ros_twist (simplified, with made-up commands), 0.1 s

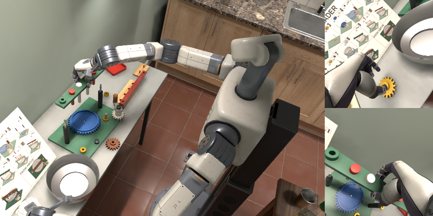R 679 47 308, 3 -1 -100, 100 -6 3, 35, tips 16 22 124, 24 72 125, 7 72 125, -10 43 56, -22 42 51. L 565 540 90, 0 -1 -100, -92 40 0, 26, tips 15 -19 124, 15 -75 125, 7 -44 74, -10 -40 66, -22 -39 59. Base. Camera 154 828 1227, 14 -66 -74, -91 -38 17

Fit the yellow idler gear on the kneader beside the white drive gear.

right_twist: {linear: {x: 0.000, y: 0.000, z: 0.000}, angular: {x: 0.00, y: 0.00, z: 0.00}}
right_gripper: {position: 0.020}
right_thumb: {thumb_x: 0.000, thumb_y: 0.000, thumb_z: 0.000}
right_index: {index_x: 0.000, index_y: 0.000, index_z: 0.000}
right_middle: {middle_x: 0.000, middle_y: 0.000, middle_z: 0.000}
right_ring: {ring_x: 0.000, ring_y: 0.000, ring_z: 0.000}
right_little: {little_x: 0.000, little_y: 0.000, little_z: 0.000}
left_twist: {linear: {x: 0.004, y: 0.061, z: -0.140}, angular: {x: 0.00, y: 0.00, z: 0.00}}
left_gripper: {position: 0.026}
left_thumb: {thumb_x: 0.000, thumb_y: 0.000, thumb_z: 0.000}
left_index: {index_x: 0.000, index_y: 0.000, index_z: 0.000}
left_middle: {middle_x: 0.000, middle_y: 0.000, middle_z: 0.000}
left_ring: {ring_x: 0.000, ring_y: 0.000, ring_z: 0.000}
left_little: {little_x: 0.000, little_y: 0.000, little_z: 0.000}
cmd_vel: {linear: {x: 0.000, y: 0.000}, angular: {z: 0.00}}
